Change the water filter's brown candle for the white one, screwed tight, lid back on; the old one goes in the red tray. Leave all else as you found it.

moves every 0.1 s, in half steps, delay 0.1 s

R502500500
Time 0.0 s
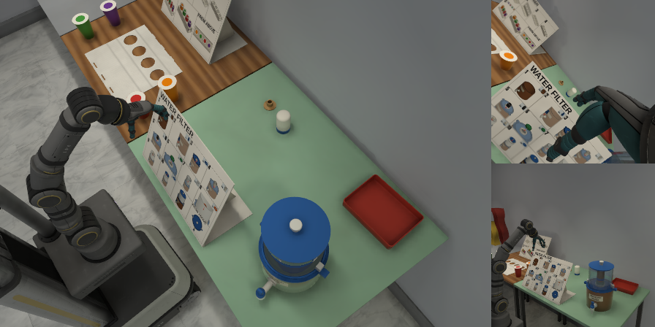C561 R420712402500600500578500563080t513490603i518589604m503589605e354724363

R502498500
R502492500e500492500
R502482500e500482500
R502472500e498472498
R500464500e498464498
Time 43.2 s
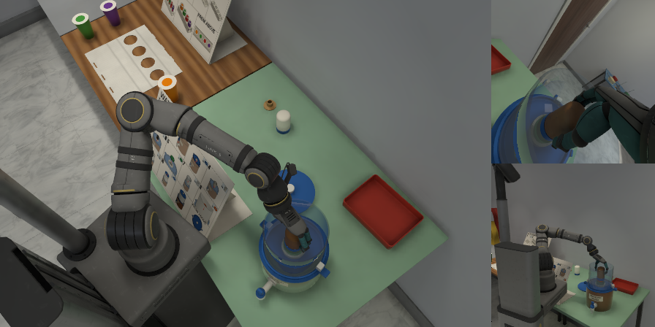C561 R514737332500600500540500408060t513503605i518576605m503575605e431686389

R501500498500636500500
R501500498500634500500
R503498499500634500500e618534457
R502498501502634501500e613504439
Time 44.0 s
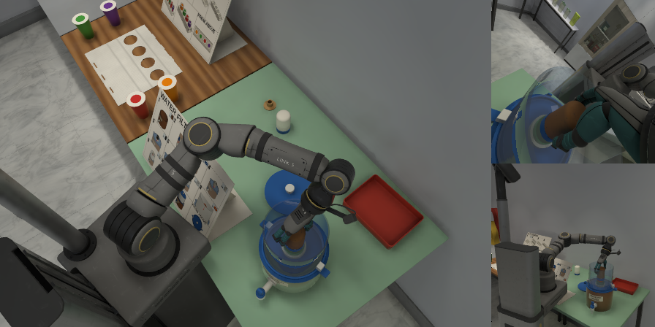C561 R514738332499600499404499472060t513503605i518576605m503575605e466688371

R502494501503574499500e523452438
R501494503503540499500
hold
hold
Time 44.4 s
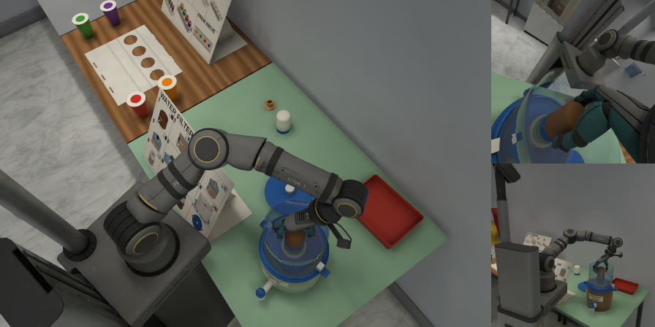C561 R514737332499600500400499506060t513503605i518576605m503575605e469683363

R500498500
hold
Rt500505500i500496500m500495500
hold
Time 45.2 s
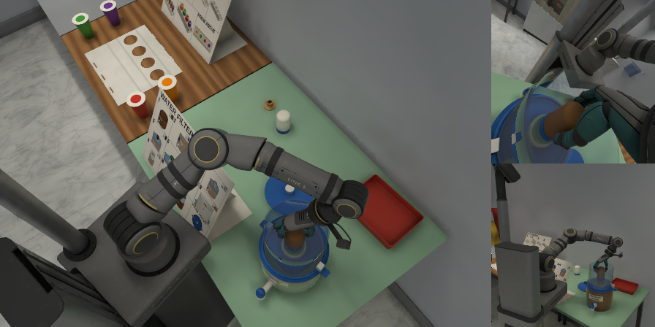C561 R514737332499600500400499505048t513508605i518570605m503568605e469682363

Rt500504500i500495500m500495500
Rt500499500i500495500m501500500
Rt500503500i500498500m500498500
Rt500511499i500494499m500496499
Rt501519497i500490498m500493498
Rt501520497i499488498m500493498
Rt502521496i499487498m500491498
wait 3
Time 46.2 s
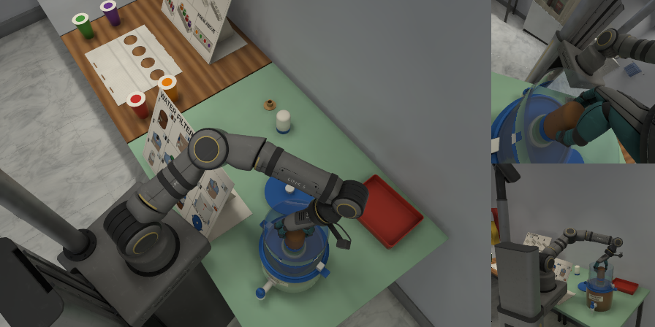C561 R514737332500600500400499505043t513511604i518567605m503566605e469682363

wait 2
R500500500500472500500
R500500500500440500500
R500500500498404499500
R500500500498382499500
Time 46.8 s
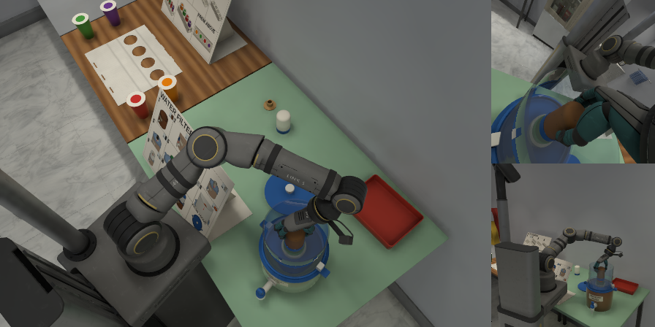C561 R514737332500600500402500482043t513511604i517567605m503566605e466681366

R502498501498368499500
R502498501500366500500
R502498501500364500500t500520496m501492498
R502498501500364500500
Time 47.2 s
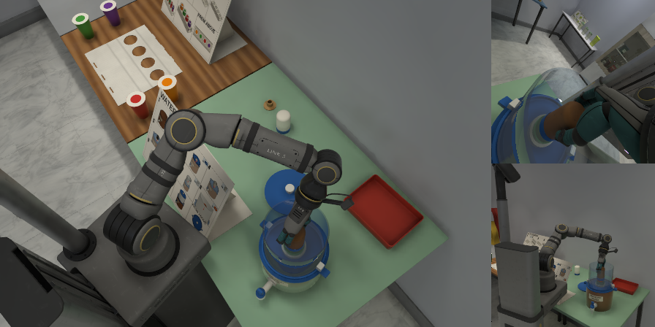C561 R514737332500600500445500416043t514511604i517567605m502566605e450672374

R502498501498364499500
R502498501498366499500
R502498501501366498500
R500498500501366498500
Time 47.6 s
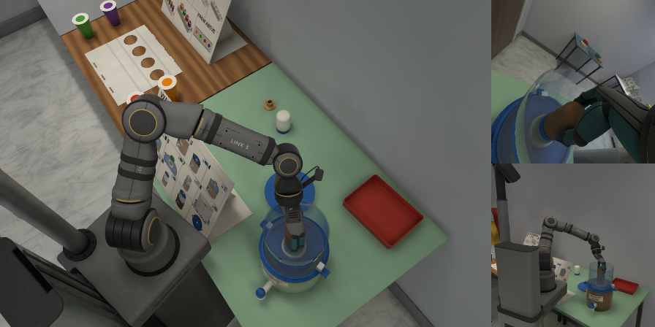C561 R514737332500600499528500404043t513511604i517567605m503566605e431658367

R500496500500368500500
R499496502500374500500
R501500503500398500500e485462380
R500502500500424500500
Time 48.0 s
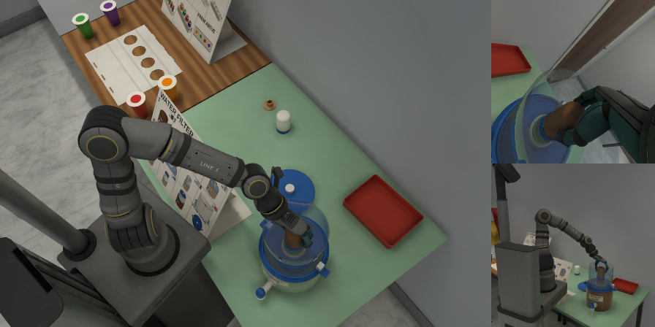C561 R514737332500600500590500456043t513511604i517567605m503566605e423647343

R503498499500444500500
R502498501500450500500
R503500499500450500500
R501500498500448500500
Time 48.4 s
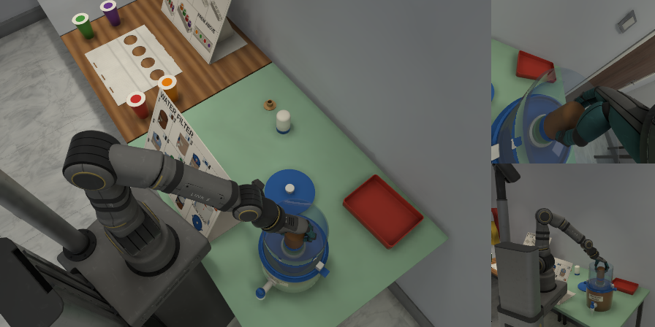C561 R514737332500600500600500492043t513511604i517567605m503566605e423646334

R503498499500444500500
R502498501500440500500
R502498501500436500500
R502498501500430500500t499520496i500487498
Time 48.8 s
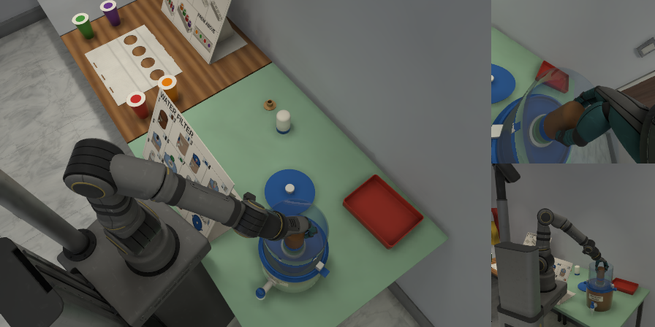C561 R514737332500600500596500527043t513511604i517567605m503566605e427646330

R502500501500408500500e548510439
R500500500500384500500e562522396
R500498500502368501500e567542357
R501496498501364498500
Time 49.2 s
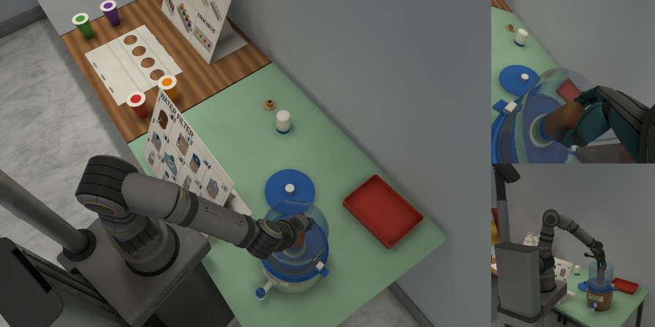C561 R514737333500600500563500577043t512511604i518567605m503566605e436649314

R501498498501366498500
R503498499500366500500
R503498499497366501500e598574467
R503498499497366501500t502520497
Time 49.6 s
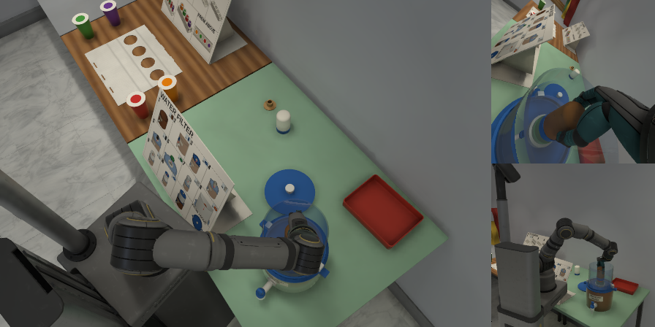C561 R514737332500600501482499598042t511511604i518567605m503566605e452663298

R500498500498366499500e588560521
R500500500498366499500
R500500500498366499500e561538546
R502498501497370501500
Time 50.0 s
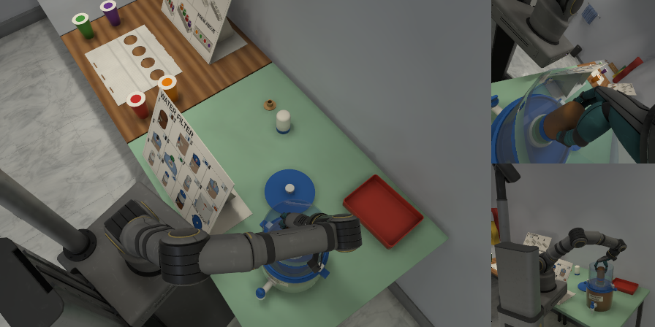C561 R514737332500600501414500551042t511511604i518567605m503566605e466673303

R502498501497386501500
R502498501500410500500e516502530
R502498501500448500500t503520496
hold
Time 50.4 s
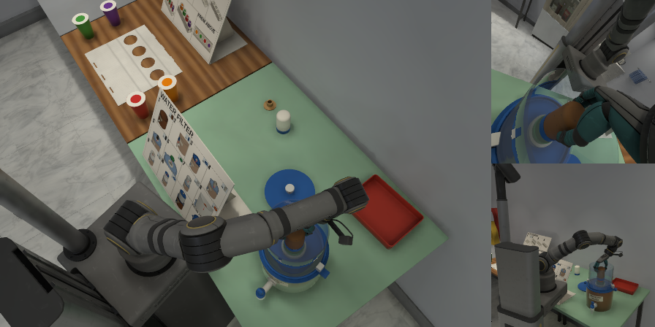C561 R514737332500600500401500486042t511511604i518567605m503566605e470675308

R500500500498496499500
hold
hold
R502498501500502500500t502514498i499491499m501494499
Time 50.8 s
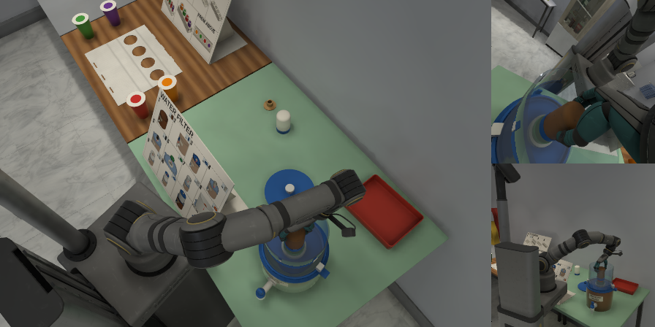C561 R514737332500600500402500480042t512511604i518567605m503566605e470674309

R500498500500506500500t501504500i500497500m500498500
R500500500500508500500t500499500i500501500m500501500
R500500500500512500500t500499500i500501500m500501500
R502500501500534500500t500498500i500502500m500502500
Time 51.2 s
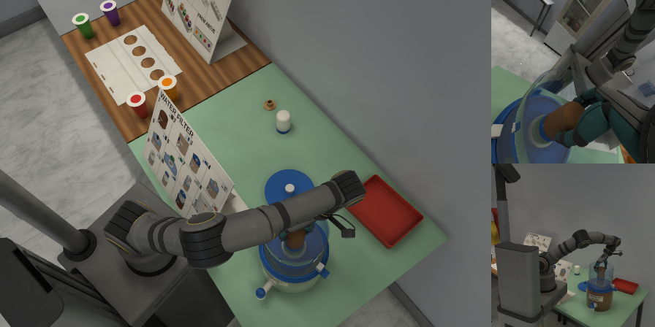C561 R514737332499600500401499484046t511509604i518568605m503567605e470675308

R500500500500562500500t501498500i500502500m500502500
R500500500501594498500t501494500i500506500m500506500e480490469
R500498500501616498500t501494500i500507500m500507500
R500498500500630500500i499505500m501506500e448466459
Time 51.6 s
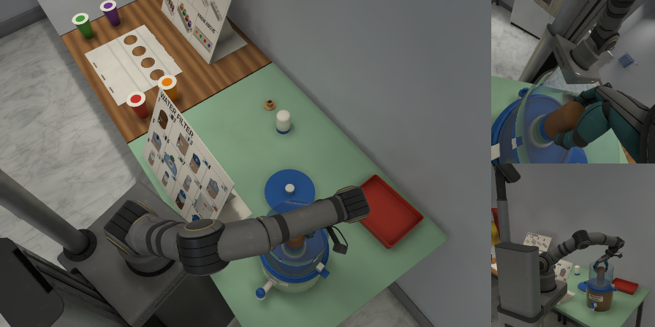C561 R514737332500600500406501535055t512505604i518574605m503572605e467673304

R500498500502634501500
R500498500502636501500e420444475
R499498502503636499500
R499498502502636501500
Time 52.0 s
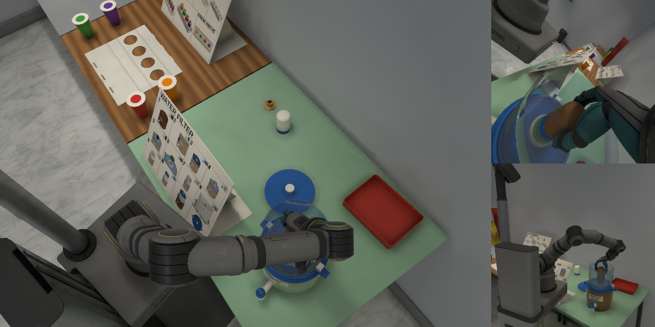C561 R514737332500600500465500594060t512503604i517576605m504575605e454664299

R501498503502636501500e403426537
R501500503502636501500
R501500503501636498500
R499502502500636500500e420444630
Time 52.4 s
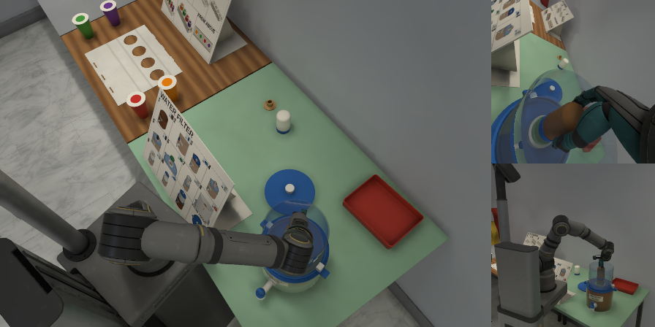C561 R514736332500600501548499588060t512503604i517576605m504575605e437651309

R500502500498636499500
R500502500498634499500
R500502500498632499500
R500500500500628500500e461540695
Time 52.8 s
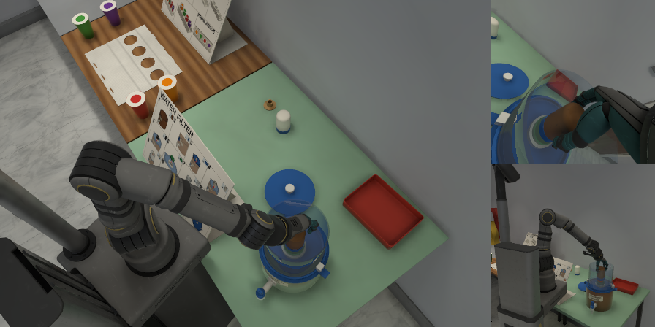C561 R514737332500600500598500521060t512503604i517576605m504575605e426647339

R501500503500622500500e474576706
R501502503500618500500e487608699
R501504503500620500500e503638679
R503502499498626499500
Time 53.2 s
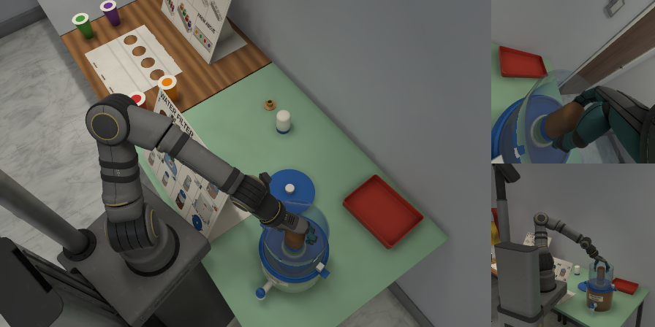C561 R514737332500600501585500448060t512503604i517576605m504575605e424664375

R503502499498630499500
R503502499498634499500
R503502499500636500500
R503500499500636500500
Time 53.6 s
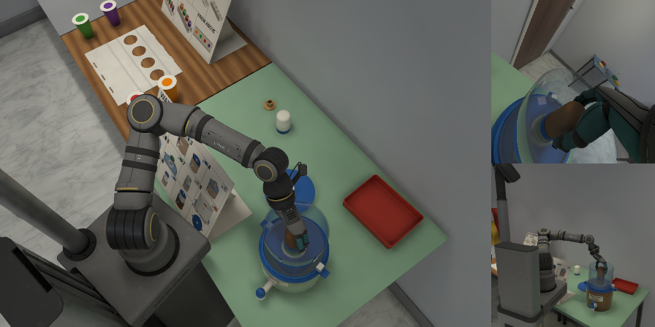C561 R514737332500600500518500402060t512503604i517576605m504575605e435691390

R503498499500636500500
R501498498500634500500e616532456
R500498500502634501500e613506439
R500498500502634501500e600462420
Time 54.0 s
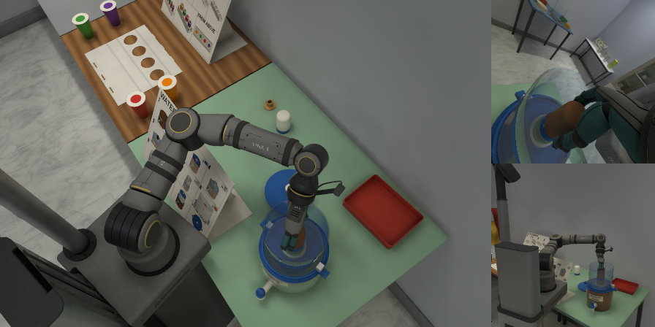C561 R514738332500600499437499422060t512503604i517576605m504575605e456698383

R503496499502634501500e585424403
R503494499503624499500e564418401
R502492501503606499500e543436415
R501492503503576499500e524458443
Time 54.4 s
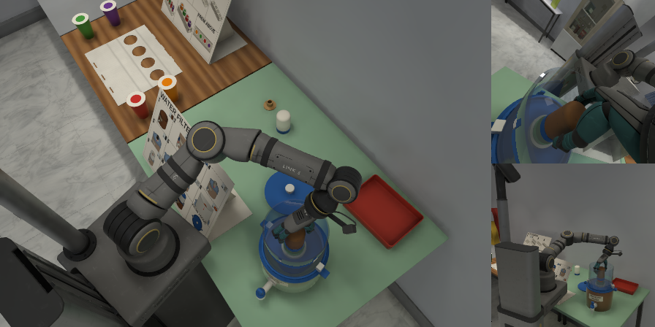C561 R514738332499600499401499489060t512503604i517576605m504575605e468686367

R501494503503540499500e511478470
hold
hold
hold
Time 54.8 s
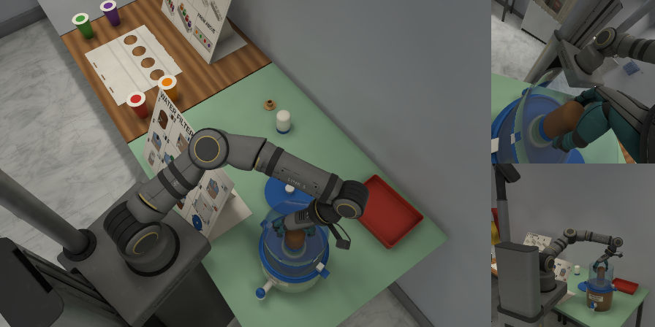C561 R514737332500600500400500507060t512503604i517576605m504575605e469683363

Rt500504500i500498500m500497500
Rt500506500i500495500m500495500
hold
Rt500505500i500495500m500495500
Rt500505500i500495500m500495500
Rt500505500i500495500m500495500
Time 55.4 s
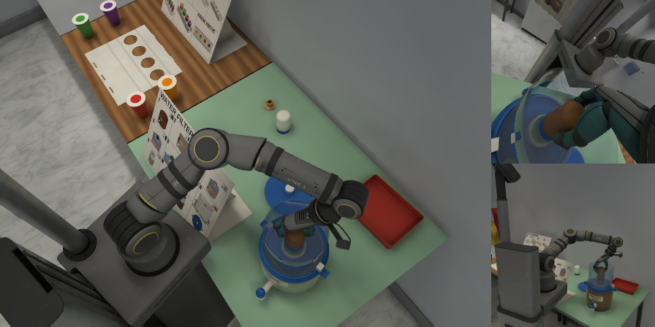C561 R514737332500600500400500507049t512509604i517570605m504570605e469683363

Rt501500500i500495500m500495500
Rt500501500i500499500m500499500
Rt501508499i500495499m500498499
Rt501517498i500491499m500496499
Rt501521497i500488498m500494498
Rt501519497
Rt501520496i500486498m500492498
hold
Rt501520497
hold
R501498498500496500500
R501500498500472500500
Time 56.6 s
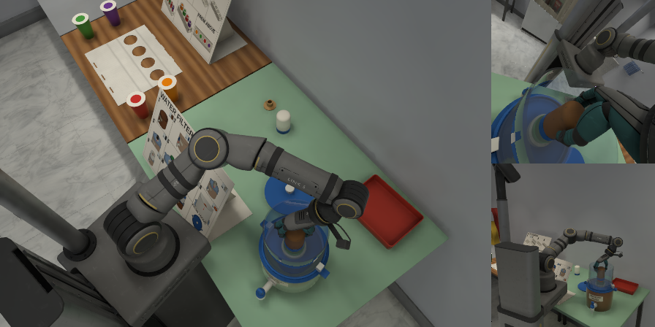C561 R514737332500600500400500507043t512512604i518567605m503566605e469683363

R500500500500442500500
R500500500500408500500
R500500500498386499500
R500500500498372499500
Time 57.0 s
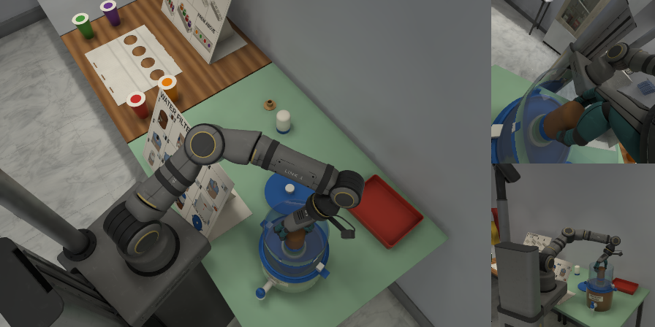C561 R514737332500600501406500467043t512512605i518567605m503566605e463680369

R502498501498368499500
R502498501499368502500
R502498501498368499500t503520496
R502498501498368499500
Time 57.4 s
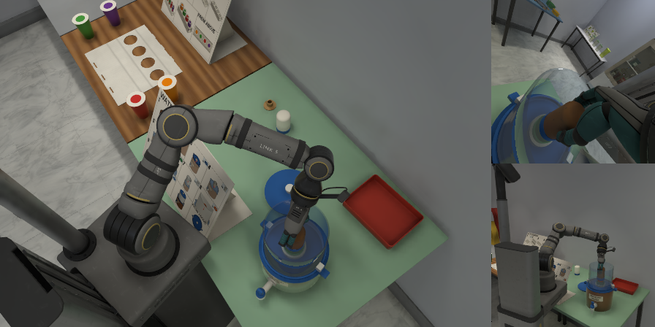C561 R514737332500600500460500408043t511512605i518567605m503566605e445671374

R502498501498366499500
R502498501500366500500
R502498501500368500500
R502496501500368500500
